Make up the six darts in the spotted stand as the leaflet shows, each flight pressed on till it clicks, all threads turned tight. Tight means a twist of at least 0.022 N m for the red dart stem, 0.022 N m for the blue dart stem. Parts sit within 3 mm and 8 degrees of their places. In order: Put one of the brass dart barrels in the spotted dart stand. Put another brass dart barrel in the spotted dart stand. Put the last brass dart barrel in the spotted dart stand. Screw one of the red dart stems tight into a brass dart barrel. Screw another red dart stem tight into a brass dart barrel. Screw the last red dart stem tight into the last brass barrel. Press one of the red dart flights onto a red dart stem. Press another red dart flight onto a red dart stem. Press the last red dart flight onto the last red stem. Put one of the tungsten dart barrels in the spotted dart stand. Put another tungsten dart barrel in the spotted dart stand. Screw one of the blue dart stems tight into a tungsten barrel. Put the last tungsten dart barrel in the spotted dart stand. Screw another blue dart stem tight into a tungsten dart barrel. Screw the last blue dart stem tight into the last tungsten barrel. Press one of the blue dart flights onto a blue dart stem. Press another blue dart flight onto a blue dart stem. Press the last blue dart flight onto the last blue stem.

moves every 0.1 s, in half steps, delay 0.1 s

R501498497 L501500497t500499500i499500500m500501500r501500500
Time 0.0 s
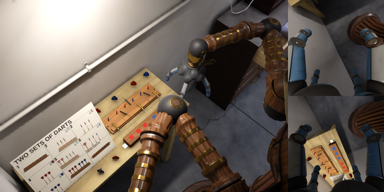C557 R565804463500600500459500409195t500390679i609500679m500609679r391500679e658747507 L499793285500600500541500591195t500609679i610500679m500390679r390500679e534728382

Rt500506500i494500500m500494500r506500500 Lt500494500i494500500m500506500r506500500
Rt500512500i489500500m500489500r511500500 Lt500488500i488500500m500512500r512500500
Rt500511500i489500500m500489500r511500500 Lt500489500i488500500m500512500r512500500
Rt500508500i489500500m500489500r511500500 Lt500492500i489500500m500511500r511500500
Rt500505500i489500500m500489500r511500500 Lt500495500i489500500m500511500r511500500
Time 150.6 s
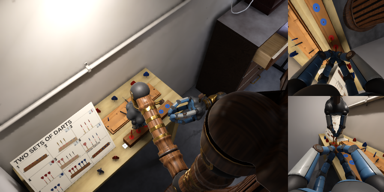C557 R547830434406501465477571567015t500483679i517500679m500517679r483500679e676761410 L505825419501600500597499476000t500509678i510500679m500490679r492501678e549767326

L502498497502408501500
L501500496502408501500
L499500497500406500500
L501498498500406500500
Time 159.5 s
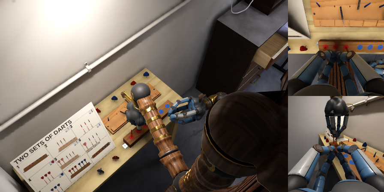C557 R547830434406501465477571567015t500483679i517500679m500517679r483500679e676761410 L506826420500600501517499599000t500509678i510500679m500491679r492501679e550767325

L501508496500596500500
L501508496500596500500
L501506496498596499500
L501506496498596499500
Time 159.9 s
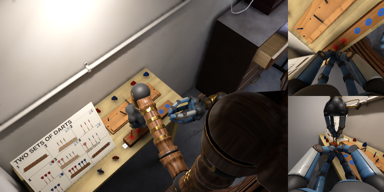C557 R547830434406501465477571567015t500483679i517500679m500517679r483500679e676761410 L506826420500600501577499563000t500509678i510500679m500491679r492501679e549767325

L502508497500596500500
L502508497500596500500
L501506496500596500500
L501508496500594500500
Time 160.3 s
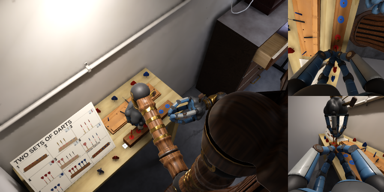C557 R547830434406501465477571567015t500483679i517500679m500517679r483500679e676761410 L505826420500600501599500488000t500509678i511500679m501491679r492501679e549767326

L501508496499594502500t501490494m502517489r511499492
L501506496497596501500
L501508496498596499500
L501506496500596500500
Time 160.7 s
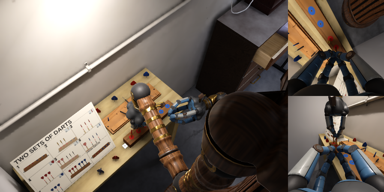C557 R547830434406501465477571567015t500483679i517500679m500517679r483500679e676761410 L505826420500600500574500432000t500509678i510500679m500491679r492501678e549767326

L502506494500596500500
L503506495498596499500
L502506497497596501500
L501506496499596502500
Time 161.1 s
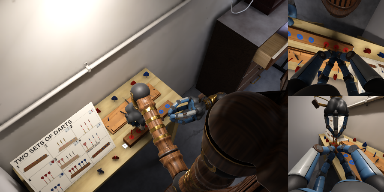C557 R547830434406501465477571567015t500483679i517500679m500517679r483500679e676761410 L506827420500600500511500401000t500509678i510500679m500491679r492501678e549767326

L501506496500596500500t501490494r511499494
L502506497500594500500
L502506497500594500500
L502506494500596500500
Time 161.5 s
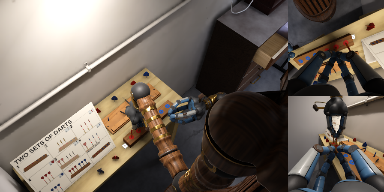C557 R547830434406501465477571567015t500483679i517500679m500517679r483500679e676761410 L506827420500600500444500417000t500509678i510500679m500491679r492501678e549767326

L502506494499596502500
L501506496499596502500
L501506496500596500500
L501506496500596500500
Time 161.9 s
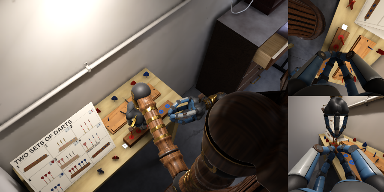C557 R547830434406501465477571567015t500483679i517500679m500517679r483500679e676761410 L506827420500600500401500484000t500509678i510500679m500491679r492501678e549767325

L501506496500596500500
L501506496500596500500t501490494i485500491
L502506497500596500500t501490494
L502506497499596502500t501490494
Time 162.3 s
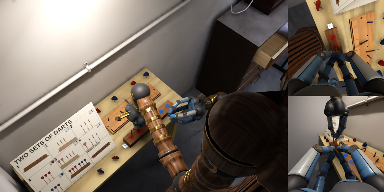C557 R547830434406501465477571567015t500483679i517500679m500517679r483500679e676761410 L505827420500600500410500545000t500509678i510500679m500491679r492501678e549767325

L501506496499588502500t501490494r511498494
L501506496500556500500t501490494
Lt501490494
Lt501490495r511499494
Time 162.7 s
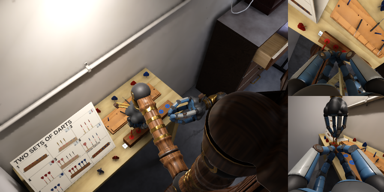C557 R547830434406501465477571567015t500483679i517500679m500517679r483500679e676761410 L505827420499600500444499583000t500509678i510500678m500491679r492500678e549767325

Lt501490495
Lt501490494
L501500496
L501494496500496500500
L501494496500462500500
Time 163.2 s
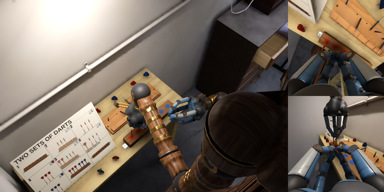C557 R547830434406501465477571567015t500483679i517500679m500517679r483500679e676761410 L506826419500600500443499582000t500509678i510500679m500490679r492500679e549767325

L502496497500426500500
L501498498500410500500
L501498498500406500500
L499498497500406500500
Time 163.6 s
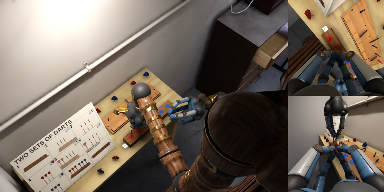C557 R547830434406501465477571567015t500483679i517500679m500517679r483500679e676761410 L506826419499600500408499540000t500509678i510500679m500490679r492500679e549767325

L499500497500408500500
L499500497500408500500
L501498498500406500500t501490494m502517489
L501498498500406500500t501490494
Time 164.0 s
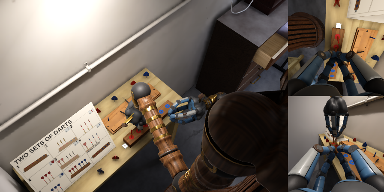C557 R547830434406501465477571567015t500483679i517500679m500517679r483500679e676761410 L506826419500600499405499470000t500509678i510500679m500490679r492500679e549767326

L499500497502408501500t501490494
L499500497502408501500t501490494
L502498497501406498500t501490494
L501498498501406498500t501490494
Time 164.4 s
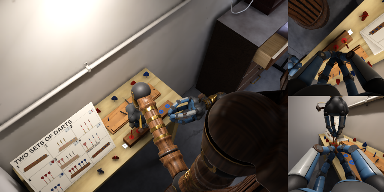C557 R547830434406501465477571567015t500483679i517500679m500517679r483500679e676761410 L506826419499600499447499415000t500509678i510500679m500490679r492500679e549767326

L499500497500408500500t501490494
L499500497500408500500t501490494
L499498497500408500500t501490494
L499498497500406500500t501490494i485499491r512500493
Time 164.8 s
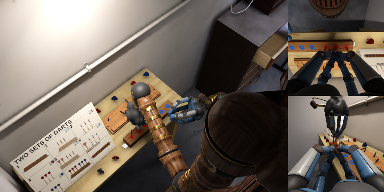C557 R547830434406501465477571567015t500483679i517500679m500517679r483500679e676761410 L506826419500600499516499401000t500509678i510500679m500490679r492500679e549767326

L499500497501406498500t501490494m502517490
L499500497501408498500t501490494
L501498496500408500500t501490494
L502498497500406500500t501490494i485500491
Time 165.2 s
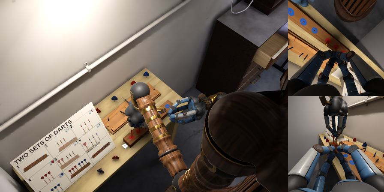C557 R547830434406501465477571567015t500483679i517500679m500517679r483500679e676761410 L506826419501600499577499436000t500508678i510500679m500490679r492501679e549767326

L501498498502406501500t501490494
L499498497502408501500t501490494r512499493
L499500497500408500500t501490494m502517489
L501500498500406500500t501490494
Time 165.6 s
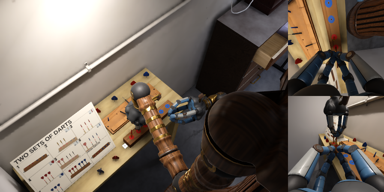C557 R547830434406501465477571567015t500483679i517500679m500517679r483500679e676761410 L506826419500600500600500502000t500508678i510500679m500490679r492501679e549767326

L501498498500406500500t501490494
L501498496501408498500t501490494
L501498496502408501500t501490494
L499498497502408501500t501490494
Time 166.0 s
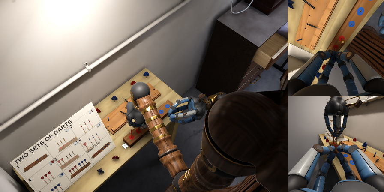C557 R547830434406501465477571566015t500483679i517500679m500517679r483500679e676761410 L506826419501600500574499567000t500509678i510500679m500490679r492500679e549767325

L501500498500414500500t501490494
L501506498500446500500t501490494
L501510498500488500500t501490494
L501508496500538500500t501490494i486500492
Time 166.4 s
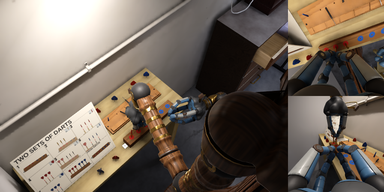C557 R547830434406501465477571567015t500483679i517500679m500517679r483500679e676761410 L506827420500600500533500594000t500509678i510500678m500490679r492500679e549767325

L501508496500578500500t501490494
L501506496500594500500t501490494
L501506496500598500500t501490494
L499506497500598500500t501490494
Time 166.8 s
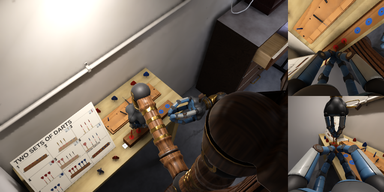C557 R547830434406501465477571567015t500483679i517500679m500517679r483500679e676761410 L506827419500600500578500563000t500509678i510500679m500490679r492501678e549767325

L499506497500598500500t501490494
L501506496498596499500t501490494m502517490
L501506496498596499500t501490494
L501506496500598500500t501490494
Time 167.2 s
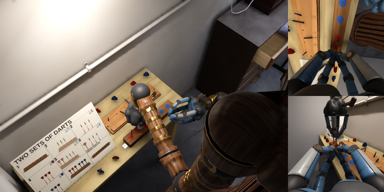C557 R547830434406501465477571567015t500483679i517500679m500517679r483500679e676761410 L506827420500600500600500495000t500508678i510500679m500490679r492500678e549767326

L501506496500598500500t501490494
L501506496500596500500t501490494
L501506496500596500500t501490494
L501506496497598501500t501490494
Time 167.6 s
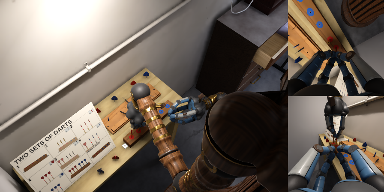C557 R547830434406501465477571567015t500483679i517500679m500517679r483500679e676761410 L506827420500600501571500430000t500508678i510500679m500490679r492501678e549767325

L501506496497598501500t501491494
L501506496500596500500t501491494r511498493
L501506496500596500500t501491494
L501506496500598500500t501491495i486502492m504517490r511496494
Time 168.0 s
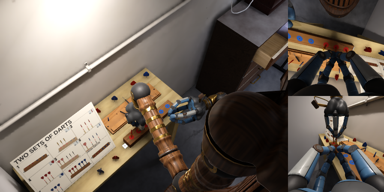C557 R547830434406501465477571566015t500483679i517500679m500517679r483500679e676761410 L506827420500600500507500400000t500508678i510498678m498491679r492502678e549767326

L501506496500598500500
L501506496499598502500t501491495i486504492m506517490
L501506496499598502500
L501506496498596499500
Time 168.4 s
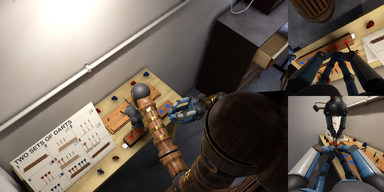C557 R547830434406501465477571567015t500483679i517500679m500517679r483500679e676761410 L506827420499600500438500421000t500508678i510498678m497491679r492502678e549767325

L501506496498596499500t501490495i486505492m507517490r511494494
L501506496500598500500
L501506496500598500500
L501506496500598500500
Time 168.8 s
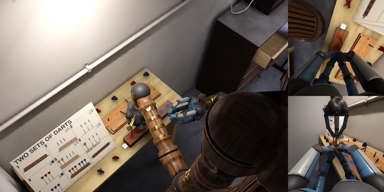C557 R547830434406501465477571567015t500483679i517500679m500517679r483500679e676761410 L506827420500600500402500482000t500508678i510499679m498491679r492502678e549767326

L501506496500596500500i486505492m508517489r511493494
L502508494500596500500
L502508494500580500500
L501506496500542500500
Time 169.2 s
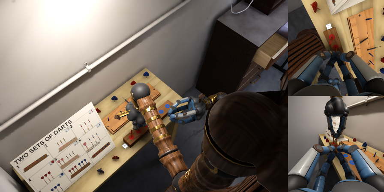C557 R547830434406501465477571567015t500483679i517500679m500517679r483500679e676761410 L506827420500600500413500550000t500508679i510499679m498491679r492501679e549767325

hold
hold
L501502496t500492495i488504493m504514491r508496495
L501496496t500497498i495502497m502505497r503498498
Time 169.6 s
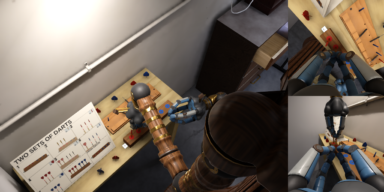C557 R547830434406501465477571567015t500483679i517500679m500517679r483500679e676761410 L506827420500600500419500559000t500508679i510499679m499491679r492501679e549767325

L501496496t500501500i501500500m500499500r499500500
L501498496500494500500t500501500i501500500m500499500r499500500
L502500497500460500500t500501500i502500500m500499500r499500500
L501502498500424500500t500502499i502500499m500498499r498500499
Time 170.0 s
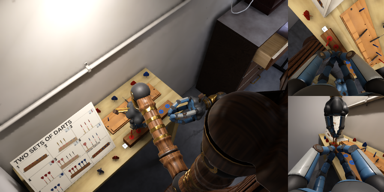C557 R547830434406501465477571566015t500483679i517500679m500517679r483500679e676761410 L506826419500600500416500554002t500510679i512499679m498488679r490501679e549767325

L499504497500408500500t500505499i505500499m500495499r494500499
L499504497500406500500t500506500m501495500r493499500
L501504498500406500500i502501501r495498501
L501504498500406500500
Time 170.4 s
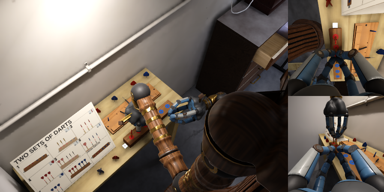C557 R547830434406501465477571567015t500483679i517500679m500517679r483500679e676761410 L506827419500600500401500488012t500516678i517499678m499484679r485501678e549767325

L499504497500406500500m501500500
L499504497500412500500r500501500
L499502497500446500500t500499500r500501500
hold
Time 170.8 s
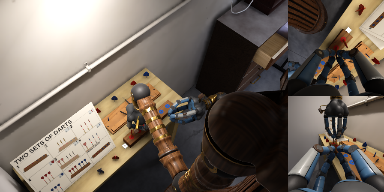C557 R547830434406501465477571567015t500483679i517500679m500517679r483500679e676761410 L506828419500600499429500429014t500517679i516500679m500483679r483500679e549767326

hold
hold
Lt500495500i494500500m500505500r505500500
hold
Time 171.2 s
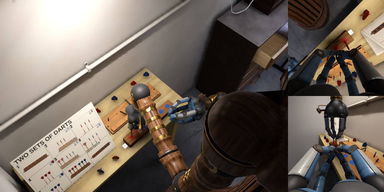C557 R547830434406501465477571567015t500483679i517500679m500517679r483500679e676761410 L506828419500600499431500427011t500515679i515500680m500484679r484500679e549767326

Lt500495500i493500499m500505500r506500500
Lt500495500i493500499m500506500r506500500
Lt500494499m500506499r507500499
Lt500498498i495500497m500504497r504500497
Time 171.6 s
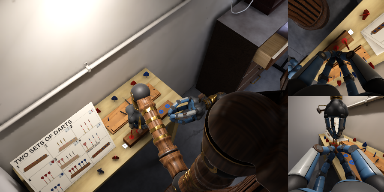C557 R547830434406501465477571567015t500483679i517500679m500517679r483500679e676761410 L506828419500600499431500428002t500510680i510500681m500489681r489500681e549767326

Lt500495496i490500494m500509494r510500494
Lt500491494i485500490m500515490r515500490
Lt500490494i484500490m500516491r516500490
Lm500515491
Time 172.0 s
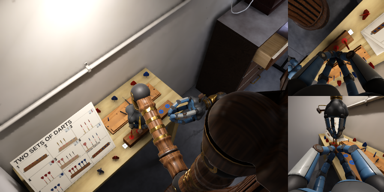C557 R547830434406501465477571566015t500483679i517500679m500517679r483500679e676761410 L506828419500600499431500428000t500509678i509500679m500490679r490500679e549767326

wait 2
L499506497502500501500
L499514497502506501500
L501512496502540501500
L501510496500576500500
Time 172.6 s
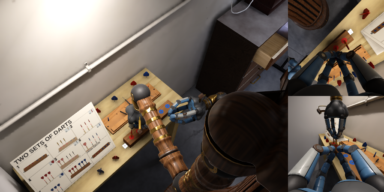C557 R547830434406501465477571567015t500483679i517500679m500517679r483500679e676761410 L505829420499600500427500432000t500509678i509500679m500490679r490501679e549767325

L501510496498592499500
L501510496498594499500
L501510496500588500500
L503510495500556500500i486503492m503514492r516496491
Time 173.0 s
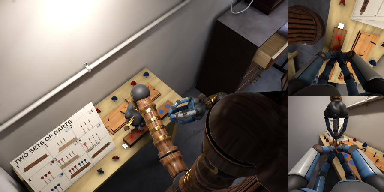C557 R547830434406501465477571566015t500483679i517500679m500517679r483500679e676761410 L505829420500600500400500492000t500509678i508498679m497490679r490502679e549767325

L503510495
Li487505492m505514492
hold
Lt500493496i490504494m504511494r512496493
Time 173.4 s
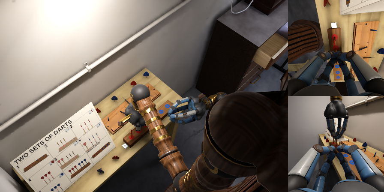C557 R547830434406501465477571567015t500483679i517500679m500517679r483500679e676761410 L505829420500600501400500508000t500509678i508498678m497490679r490503679e549767325

L502504494t500498499i497501498m501504498r504498498
L502498494t500501500i501500500m500499500r499500500
L502498497t500501500i501500500m500499500r499500500
Lt500502500i502500500m500498500r499500500
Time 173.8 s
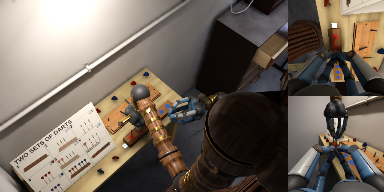C557 R547830434406501465477571566015t500483679i517500679m500517679r483500679e676761410 L505829419500600500400500508003t500511679i510498679m497488679r488503680e549767325

Lt500502500i502500500m500498500r498500500
Lt500505499i506500499m501495499r495499499
Lt500504500i506501500m502496500r496498499
Lm502497500
